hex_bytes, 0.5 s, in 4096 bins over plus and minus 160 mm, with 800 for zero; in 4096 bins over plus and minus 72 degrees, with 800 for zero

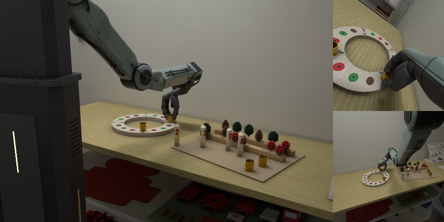R 27 448 1556, 0 100 1, -64 0 77, 22, tips 20 34 149, 31 76 150, 8 76 150, -13 48 79. Base. Camera 506, 0 26 96, 100 -1 0

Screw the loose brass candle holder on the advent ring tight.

8068068067FA80AA18F3E7FF86E7E17FD7C67EF8007C67E38008017C7800800800
